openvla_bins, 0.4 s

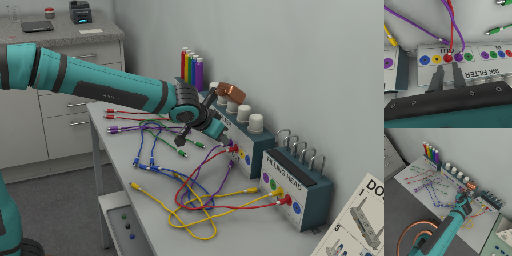R 91 34 1219, 51 44 74, -66 -36 66, 20. Camera 710, 2 -89 -46

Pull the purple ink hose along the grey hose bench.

127 156 102 124 81 107 47
